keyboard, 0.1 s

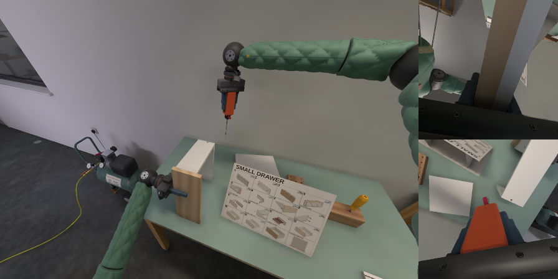R 90 308 629, -3 99 -10, -95 -6 -30, 42. L -102 597 376, 94 0 -34, 34 12 93, 33. Base. Camera 801, 0 62 78, 100 0 0

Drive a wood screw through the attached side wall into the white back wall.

R> a23 f1 w5 q1 x10 L> x33
